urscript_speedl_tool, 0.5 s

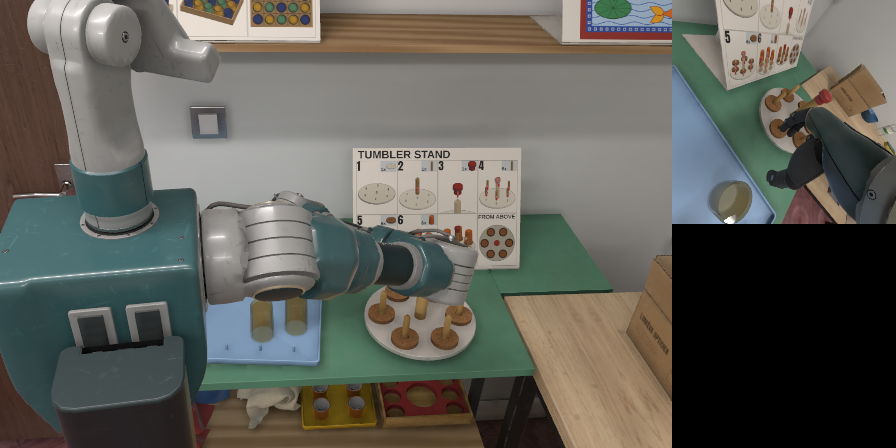R 29 838 1018, 2 100 -2, 91 -1 41, 65, tips 15 7 124, 24 87 126, 6 87 126, -10 41 66, -21 39 59. Base. Camera 1867, 2 56 83, 100 -4 0

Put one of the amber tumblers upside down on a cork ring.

speedl(in_tool([0.041, -0.139, 0.022, -0.01, 0.01, -0.77]), a=5)
rq_move(82)
set_thumb([0.000, 0.000, 0.000])
set_index([0.000, 0.000, 0.000])
set_middle([0.000, 0.000, 0.000])
set_ring([0.000, 0.000, 0.000])
set_little([0.000, 0.000, 0.000])
set_base([0.000, 0.000, 0.000])
